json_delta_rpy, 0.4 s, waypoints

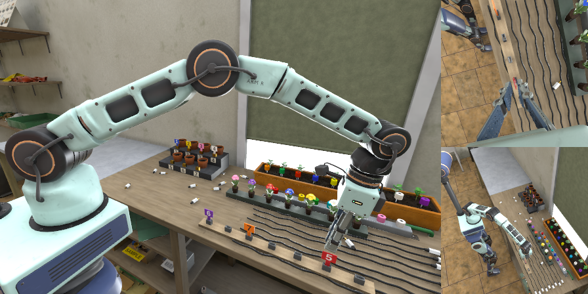R 347 -537 112, 0 15 -99, 100 1 1, 16. Base. Camera -149 -494 516, 82 46 -35, 49 -87 -1

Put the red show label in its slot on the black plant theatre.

{"arm": {"position": {"x": 0.3, "y": -1.6, "z": -33.3}, "rotation": {"roll": -0.3, "pitch": 0.0, "yaw": 0.0}}}
